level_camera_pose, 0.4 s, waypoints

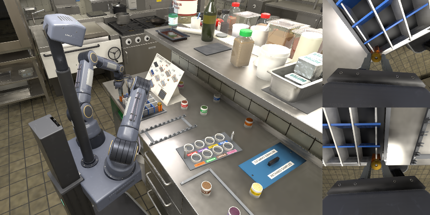R -191 935 1241, -1 100 0, 57 0 -82, 29. L -325 934 1475, -1 100 0, -10 0 -99, 29. Base. Camera 1009, 0 59 81, 100 0 0
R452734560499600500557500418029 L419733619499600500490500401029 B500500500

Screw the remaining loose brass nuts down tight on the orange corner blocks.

R452734560499600500468500405024 L419733619499600500414499449024
